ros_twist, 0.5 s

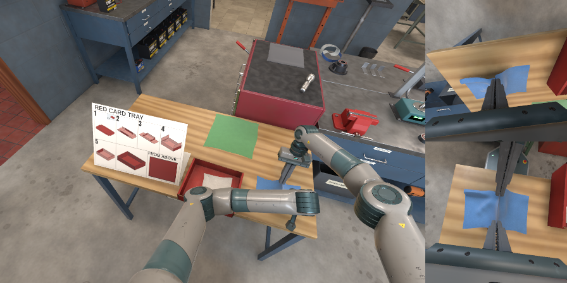R 708 -66 846, -32 1 -95, -2 100 1, 3. L 607 -71 848, 41 -1 -91, -2 100 -1, 2. Base. Camera 181 186 1650, 62 12 -78, 29 -95 8

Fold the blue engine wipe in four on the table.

right_twist: {linear: {x: 0.031, y: -0.016, z: 0.125}, angular: {x: 0.00, y: 0.01, z: -0.69}}
right_gripper: {position: 0.001}
left_twist: {linear: {x: 0.046, y: 0.052, z: 0.124}, angular: {x: 0.00, y: 0.00, z: -0.69}}
left_gripper: {position: 0.000}
cmd_vel: {linear: {x: 0.000, y: 0.000}, angular: {z: 0.000}}
